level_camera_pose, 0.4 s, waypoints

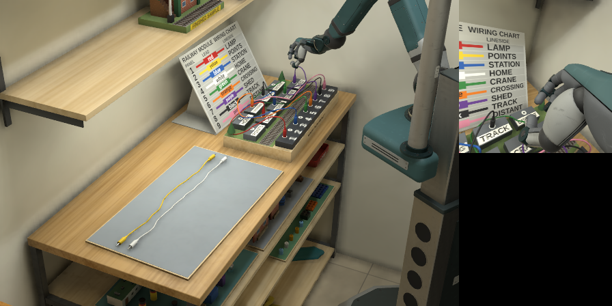R 221 1069 2374, -49 87 11, -14 -21 97, 11, tips 17 29 106, 18 65 108, 7 43 74. Base. Camera 2102, 0 52 85, 100 0 0
R555767843451587511486479597011t500500500i500500500m500500500 B500500500

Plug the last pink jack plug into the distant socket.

R540771843440580502494493600011i500501500
